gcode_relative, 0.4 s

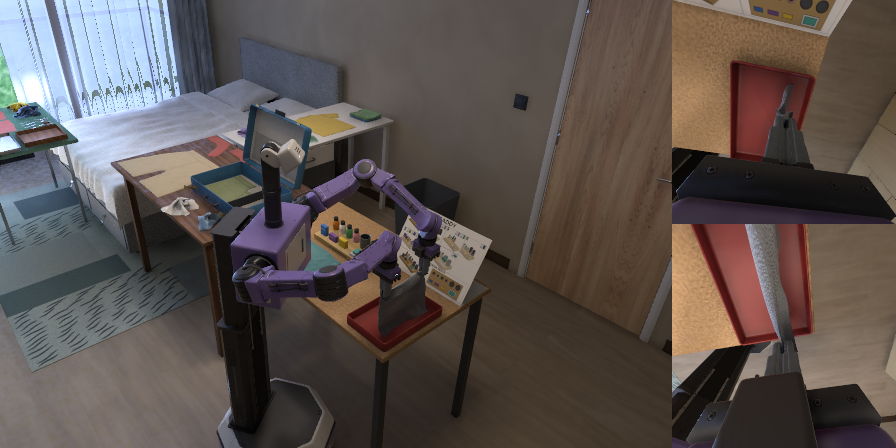R 454 38 1029, 0 0 -100, 84 -54 0, 4. L 567 211 1037, 0 0 -100, 84 -54 0, 5. Base. Camera 714 -1452 2207, -25 82 -51, 96 29 1

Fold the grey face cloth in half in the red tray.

T1 G91 G1 X-19.9 Y12.4 Z-15.9 A0.0 B0.0 C0.0 S1.1
T2 G91 G1 X-20.1 Y12.9 Z-16.0 A0.3 B0.0 C-0.4 S0.0
